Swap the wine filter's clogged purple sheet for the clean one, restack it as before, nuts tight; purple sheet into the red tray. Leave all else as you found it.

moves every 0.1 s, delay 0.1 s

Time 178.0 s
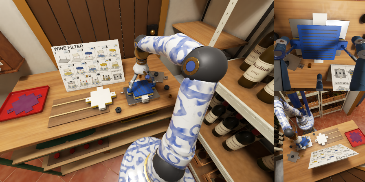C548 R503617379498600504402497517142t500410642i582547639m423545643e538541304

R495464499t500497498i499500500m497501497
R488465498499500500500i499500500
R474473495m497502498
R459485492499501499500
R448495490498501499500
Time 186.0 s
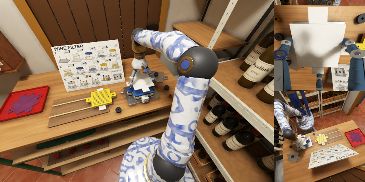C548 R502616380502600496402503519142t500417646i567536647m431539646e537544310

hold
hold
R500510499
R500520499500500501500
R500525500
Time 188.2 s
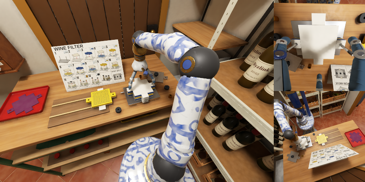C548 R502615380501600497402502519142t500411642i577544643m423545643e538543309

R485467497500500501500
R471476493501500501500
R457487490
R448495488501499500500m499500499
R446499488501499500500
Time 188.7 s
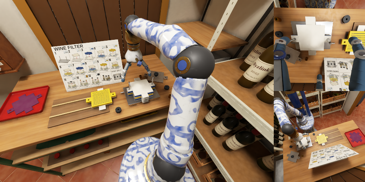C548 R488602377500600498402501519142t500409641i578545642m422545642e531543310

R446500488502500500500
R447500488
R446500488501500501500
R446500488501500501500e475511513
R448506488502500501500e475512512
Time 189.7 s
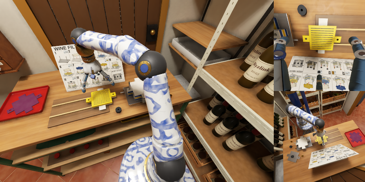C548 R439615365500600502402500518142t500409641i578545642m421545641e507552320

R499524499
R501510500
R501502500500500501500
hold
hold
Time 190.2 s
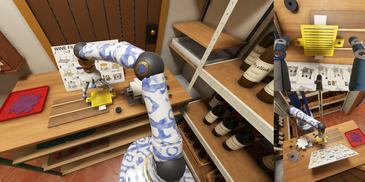C548 R438624365499600503402498519142t500409641i578545642m421545641e508553321

R500505500500500501500
R500515500500500502500
R500525500
R500530500
R500527499
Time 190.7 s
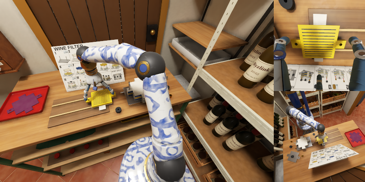C548 R438631365497600503402497519142t500409641i578545642m421545641e508554322

R500520499t500501501i499500501
R500511500t500506504i494497504m505498504
R500505500t500512505i490494504m509495505
Rt500512504i488493504m510494505
Rt500509502i491494502m511494503
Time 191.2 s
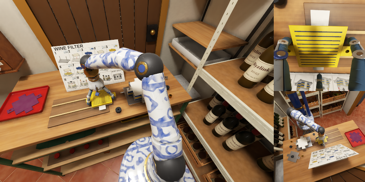C548 R438639365497600503402497519142t500417646i571541645m427542645e508555324

Rt500493497i494496501m509495501
Rt500491497i500499501m511494500
Rm510494500
Rm510494500
Rm510494500
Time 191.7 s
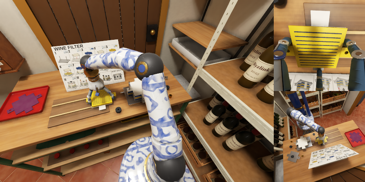C548 R438639365497600503402497519139t500412643i568539647m443533647e508555324

Rm510494500
Rm510494500
Rt500514505i494497502m504498501
Rt500521506i485491503m510494500
Rt500525506i477487504m516491498
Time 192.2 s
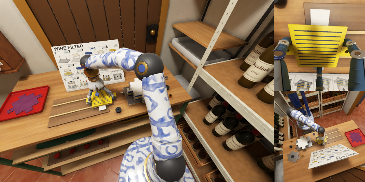C548 R438639365497600503402497519126t500417645i566538648m454527647e508555324

Ri477485503m519488497
Ri478483503
Rt500518504
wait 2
R500495500
R500488500
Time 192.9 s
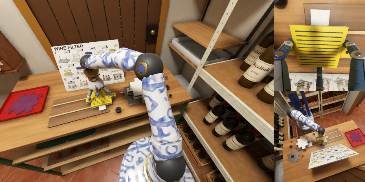C548 R438638365497600503402497519122t500420646i563539647m455527647e508555324

R501475500m519490497e505495496
R502462501
R507453502
R512450502
R523453504
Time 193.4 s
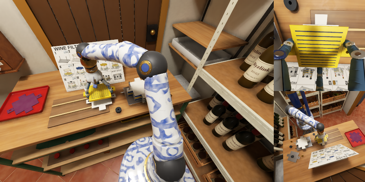C548 R441619365497600503402496519122t500420646i564539647m455527647e511551319

R535461507
R545474510
R551488511
R554497512e530490487
R555499511t499518504i477484504m518490498
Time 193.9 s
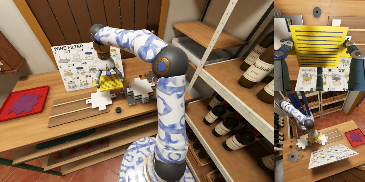C548 R463608370497600504402496519122t500420646i564539647m455527647e524544311

R555500512
R554499511
R554499512
R554499511
R548500510t499517504i476484504
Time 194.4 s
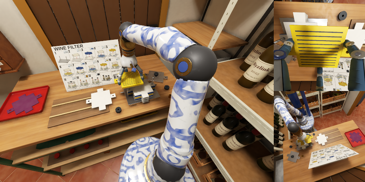C548 R492607377497600504402496519122t500420646i564539647m455528647e534540304

R539500508
R525499505
R511499502
hold
hold
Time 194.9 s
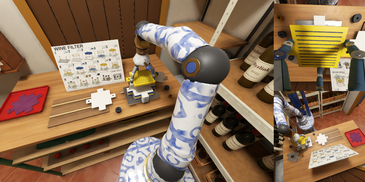C548 R503608379497600503402497519122t500420646i564539647m455528647e537540302

R499500500500499499500
R499502500499499498500t499516504m519490498
R498504501498499497500
R499505501
R499505500500499499500
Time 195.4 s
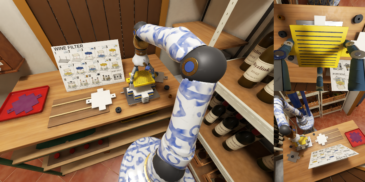C548 R503609379500600502402500517122t500420646i564539647m455528647e537541305

R500505499
R500505499t499516504i475484504m519491498
R500505500t499516504
R500505500t499516504
R500505500t499516504
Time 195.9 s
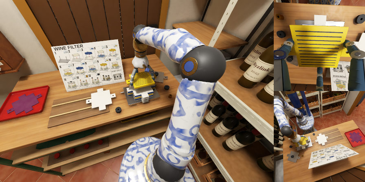C548 R503612379500600502401500517122t500420646i564539647m455528647e537541305

R500505500t499516504
R500504500t499515504
R500504500t499515504e504502503
Rt499515504
Rt499515504
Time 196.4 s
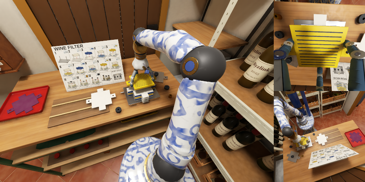C548 R503615379500600502401500517122t500420646i564539647m455527647e538541306

Rt498515504
R500500500t498516504
R500501500t498516504i475485504
R500508500t498516504
R501517499500500501500t498516504
R501522499t498516504
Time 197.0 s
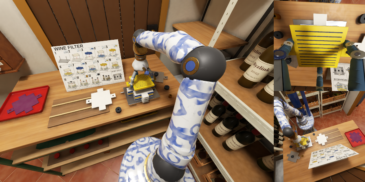C548 R503618379500600502401500517122t500420646i563539648m455527647e539542306

R501521499500500501500t498516504
R500516500t498516504
R500511500t499512503i480487503m516493498
R500506500t499505501i493495502m506497500
Rt500499500i501500500m499500500
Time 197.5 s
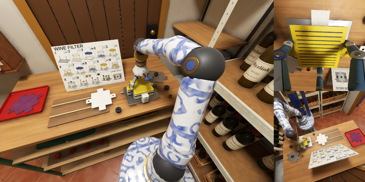C548 R503626379499600502401499517123t500419646i564539647m455528647e540543308

Rt500499500i501501500m499501500
R500501500500500500500t500498500i501501500m498501500
Rt500498500i501501501m498501500
Rt500497500i504502500m494503500
R500500500t500494499i510504496m482510500
R500496500t500491495i514506491m469517496
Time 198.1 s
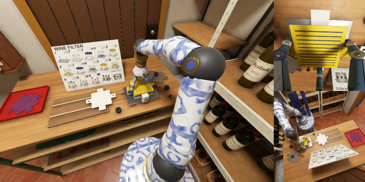C548 R503626379499600503401498517132t500415645i569542647m452529647e540543308

R500489500t500493495i513506491m463520489
R500480500t500498497i508504494m481510493
R500471500t500502500i503501498m497501497
R500465500i499499501m505497502
R500464500t500502501i497498502
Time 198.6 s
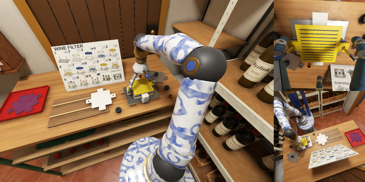C548 R503617379499600503401498517142t500409641i582548639m420546641e538541305

R492466499t500498498i500499500m499501498
R477472496499501500500t500497498i500499500m498501498
R462480492
R452490490t500499500i500500501
R448497490499500499500
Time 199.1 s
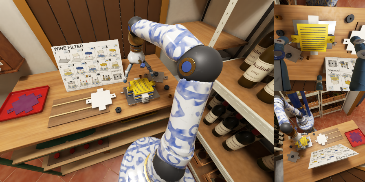C548 R492602377499600502402499518142t500407640i581546640m420546640e532541306

R446500490e481509519
R446500490499501500500i499500500
R447500489499501500500
R446501489499501500500
R446502489
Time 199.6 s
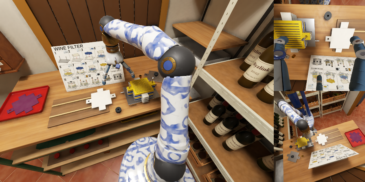C548 R464602371501600500402501519142t500407640i580546640m420546640e520546315

R449508490499500500500
R454520491499500500500
R463533493
R475543495499501501500
R485545497
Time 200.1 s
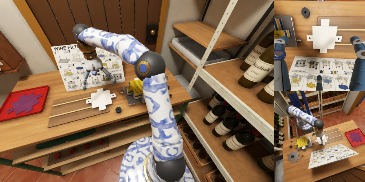C548 R440612366501600498402502519142t500407640i580546640m420546640e506554322

R494540499e500509511
R498527499500500500500
R501513500
hold
hold
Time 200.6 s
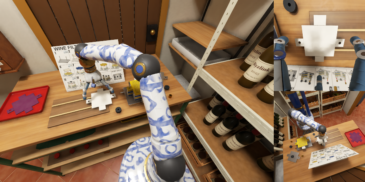C548 R438627366501600497402502520142t500407640i580546640m420546640e506557325

R500499500
R500504499500500501500
R499514499501500502500
R499523499501501503500
R499529499
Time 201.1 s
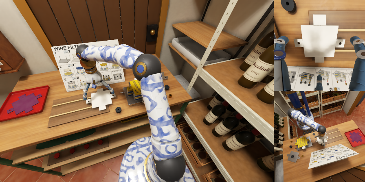C548 R438631365500600498402500520142t500407640i580546640m420546640e507557325

R499528499
R499522499
R500513499t500506504i497498503m504498503
R501506500t500511506i492495506m509495506
Rt500512505i490494506m510494506
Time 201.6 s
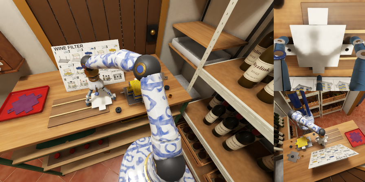C548 R437642365498600498402499521142t500408641i580546640m420546640e507559327

R500500500t500510503i489494504m510494504
Rt500506501i490494502m509495502
Rt500496499i494497501m502499501
Rt500494498i496498502m505497503
Rt500499500i492497504m510494505
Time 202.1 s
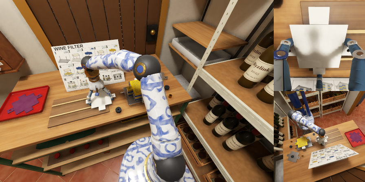C548 R437642365498600498402499521142t500419646i569539646m429541645e507559327

Rt500505502i487493505m516491505
Rt500506502i486493504
Rm515493504
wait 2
R500493500i486496503
R500483500
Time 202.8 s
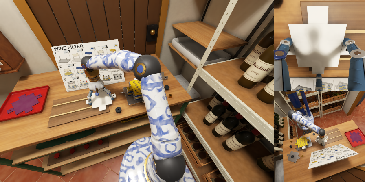C548 R437642365498600498402499521142t500417645i568536647m431538647e507559327

R501469500
R503458500
R509451502
R516449503e510488490
R527455506500500499500e517487490
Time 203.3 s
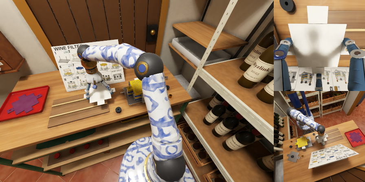C548 R440623366498600498402498521142t500416645i567536647m431538647e510553322

R538465508e522486489
R547479511e527486487
R553490512e530487487
R555498512e530488487
R555500512500499499500e528490486
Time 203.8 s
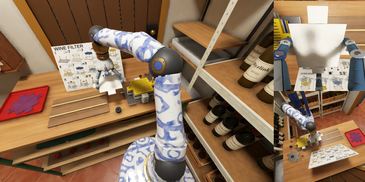C548 R462610371498600498402499521142t500416645i567536647m431538647e524546315

R554500512e525492486
R554500512e523494487
R554500511i487497503e521495489
R553500511
R545499510
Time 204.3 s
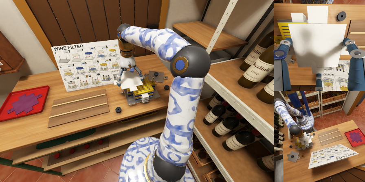C548 R490610377499600499402499520142t500416645i567536647m431538647e536543309

R534500508
R519500504
hold
hold
hold
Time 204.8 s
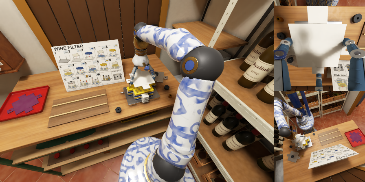C548 R502610380499600499402499520142t500416645i567536647m431538647e538542308

R500500500
R500501501
R499503501
R499505501
R500506500t500506502i486498503m514493504
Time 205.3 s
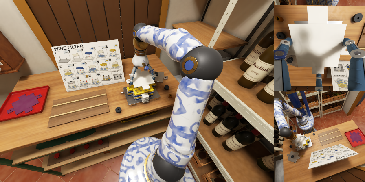C548 R502611380499600499402500520142t500416645i567536647m431538647e538543308

R501505500
R500505500
R500505500
R500506500
R500505500
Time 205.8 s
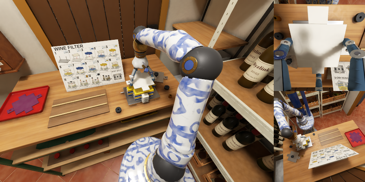C548 R502614380499600499402500520142t500417645i567537647m430538647e539543309

R500505500
R500505500
R500505500
hold
hold
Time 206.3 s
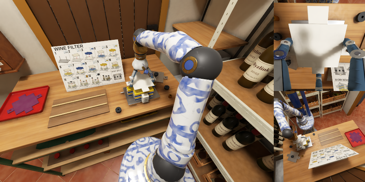C548 R502616380499600498402499520142t500417645i567537647m430538647e539543309

hold
R500509500500500500500
R500516500
R500519500500500500500
R500516500
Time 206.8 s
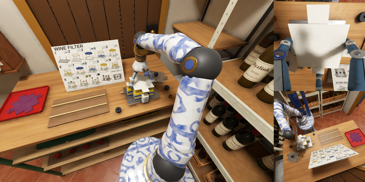C548 R502622380498600498402499520142t500417645i567536647m430538647e540544310

R500512500i488497503m515494504
R500508500500500500500t500504501i491498502m511496503
R500504500t500501500i497499501m504499501
R500503500t500499500i500501500m499500500
Ri501501500m499500500
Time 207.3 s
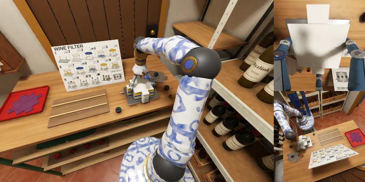C548 R502625380498600498402499520142t500416644i568536647m429538646e540545311

Rt500499500i501501500m499501500
Rt500498500i502502501m499501500
Rt500495498i505504498m496503498
Rt500495497i508507495m494505496
Rt500498498i506506496m496504497
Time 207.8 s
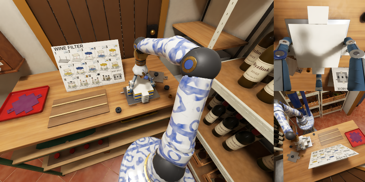C548 R502626380498600498402499520142t500411643i573540646m425541644e540545311

Ri504504497
hold
Rt500501501
R500495500
R500488500
R500478500
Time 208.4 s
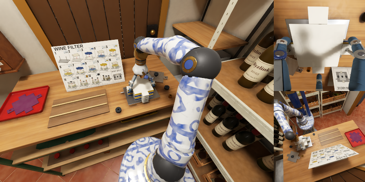C548 R502623380498600498402499520142t500411643i577544643m423544643e540544310

R500471500
R500466500e499497495
R500465500t500501500i499500500
R507469508500503500500t500506503i494497503m505498503
R516474519500507500500t500512504i490494504m510495504
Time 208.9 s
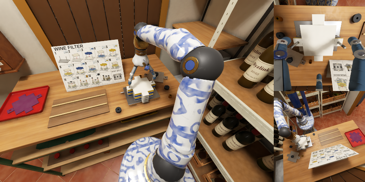C548 R503607381498600499402499521142t500413644i576544643m423544643e539543309

R525483531500510500500m510495503
R531492538500511499500t500507501i493496502m508495502
R533498540500511499500i491495501m509495501
R534501542501511499500t500502500i489494500m511494500
R534501542501511499500t500505500i490494500m511494500
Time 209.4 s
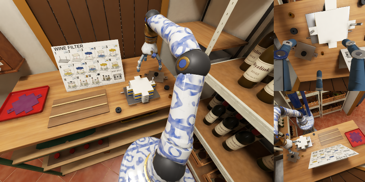C548 R518602399498600499408499539129t500424647i561535647m439535647e540553323

R533501542501511499500t500510500i490495500m510494500
R531508537501511499500t500510500i490494500m511494500
R529518529501512499500t500509500i490494500m511494500
R524531524501512498500t500507500i490494500m511494500
R516542522501511498500t500508500i490494500m511494500
